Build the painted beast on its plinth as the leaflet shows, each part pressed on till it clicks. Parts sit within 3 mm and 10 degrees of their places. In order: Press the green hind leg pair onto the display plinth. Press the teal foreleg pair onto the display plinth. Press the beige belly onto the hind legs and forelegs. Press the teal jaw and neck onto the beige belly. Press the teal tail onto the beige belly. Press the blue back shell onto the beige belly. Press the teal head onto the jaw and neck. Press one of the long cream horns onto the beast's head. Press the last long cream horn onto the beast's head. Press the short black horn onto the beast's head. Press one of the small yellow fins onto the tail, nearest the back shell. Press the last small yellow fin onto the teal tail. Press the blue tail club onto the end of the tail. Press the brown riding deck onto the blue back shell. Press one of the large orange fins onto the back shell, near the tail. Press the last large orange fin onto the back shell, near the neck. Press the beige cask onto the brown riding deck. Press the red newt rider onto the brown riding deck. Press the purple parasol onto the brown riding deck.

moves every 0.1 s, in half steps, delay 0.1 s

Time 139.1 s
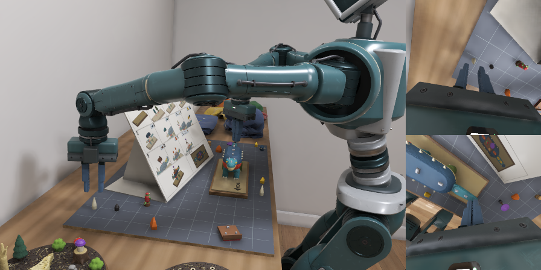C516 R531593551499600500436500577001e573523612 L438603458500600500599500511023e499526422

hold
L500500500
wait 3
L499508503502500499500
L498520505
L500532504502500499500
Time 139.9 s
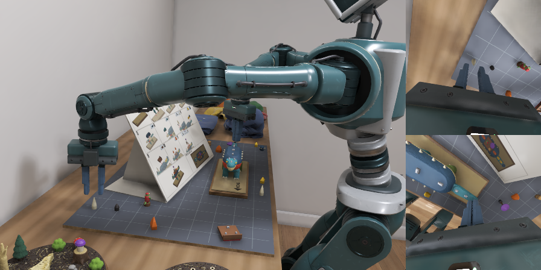C516 R531593551499600500436500577001e573523612 L437605458500600501599500511023e499527423

L501540502
L499538498
L500528500
L500516500
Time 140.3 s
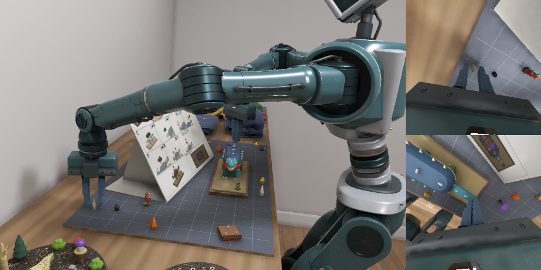C516 R531593551499600500436500577001e573523612 L437613459501600502599499511023e499530425

L500506500
hold
L500500500500500500478
hold
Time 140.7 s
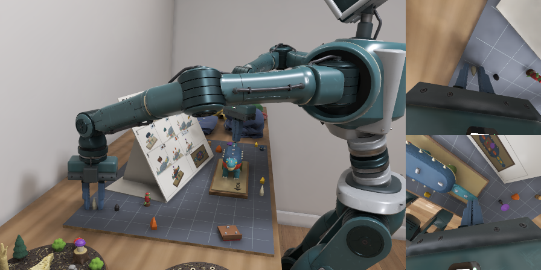C516 R531593551499600500436500577001e573523612 L437615459501600502599499511023e498532425

hold
hold
hold
hold
L502488499500498500500
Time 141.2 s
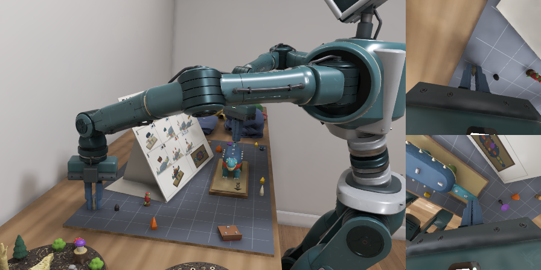C516 R531593551499600500436500577001e573523612 L437615459501600502599499511011e498532425

L506478499500494500500
L521478496500482500500
L541482492500464500500
Re502500499 L567482485500442500500e528468438
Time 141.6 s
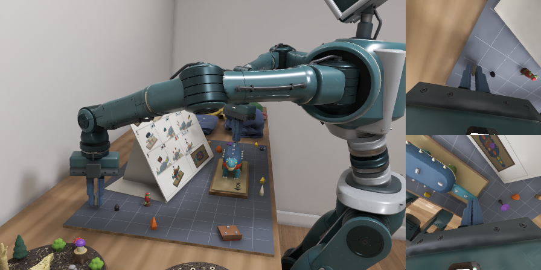C516 R531593551499600500436500577001e573523612 L439611459500600502598499518011e500529422

L587478482500424500500
L600476480501414497500
L600476480501412497500
L601478481501412497500
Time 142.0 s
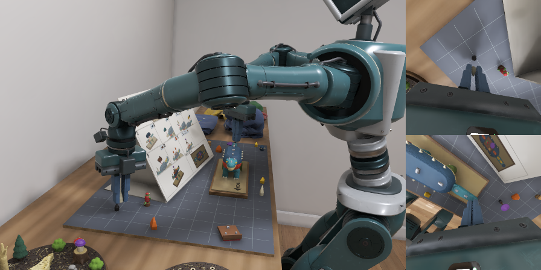C516 R531593551499600500436500577001e573523612 L457606455499600501576500565011e508524406

L600478489499416498500
L599476507499432498500
L593474531499452498500
L589474558499472498500e496490505
